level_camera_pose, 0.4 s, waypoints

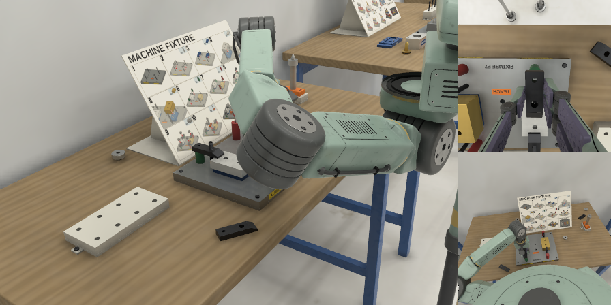R 40 477 949, 0 100 0, -60 0 -80, 26. Base. Camera 581, -3 45 89, 100 6 0
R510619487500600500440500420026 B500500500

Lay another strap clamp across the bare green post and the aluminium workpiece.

R510622487500600500440500420019
